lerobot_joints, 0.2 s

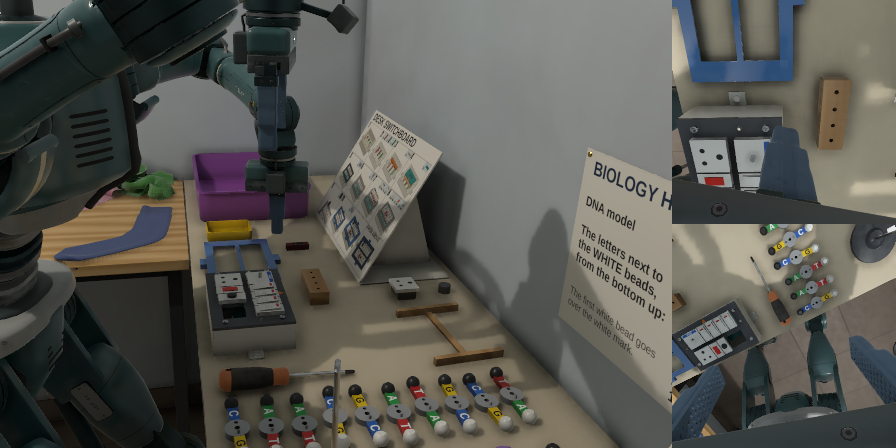R joints 120 25 -86 106 -60 97 -96, 349 -50 389, 0 0 -100, 0 -100 0, 110. L joints 98 75 -113 132 -99 77 148, 323 287 131, 0 0 -100, 100 0 0, 0. Torso joints 409. Base. Camera 427 -834 562, 0 94 -35, 100 1 4
{"right_j1.pos": 119.6, "right_j2.pos": 25.3, "right_j3.pos": -86.4, "right_j4.pos": 106.3, "right_j5.pos": -59.5, "right_j6.pos": 97.4, "right_j7.pos": -96.0, "right_grip.pos": 100, "left_j1.pos": 97.6, "left_j2.pos": 74.5, "left_j3.pos": -112.9, "left_j4.pos": 131.6, "left_j5.pos": -98.9, "left_j6.pos": 77.0, "left_j7.pos": 147.8, "left_grip.pos": 0, "t1.pos": 409.1, "forward.pos": 0.0, "left.pos": 0.0, "turn_left.pos": 0.0}

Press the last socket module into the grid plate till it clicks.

{"right_j1.pos": 119.6, "right_j2.pos": 25.3, "right_j3.pos": -86.4, "right_j4.pos": 106.3, "right_j5.pos": -59.5, "right_j6.pos": 97.4, "right_j7.pos": -96.0, "right_grip.pos": 100, "left_j1.pos": 97.6, "left_j2.pos": 74.5, "left_j3.pos": -112.9, "left_j4.pos": 131.6, "left_j5.pos": -99.0, "left_j6.pos": 77.0, "left_j7.pos": 147.9, "left_grip.pos": 1, "t1.pos": 409.1, "forward.pos": 2.6, "left.pos": 27.2, "turn_left.pos": -2.0}
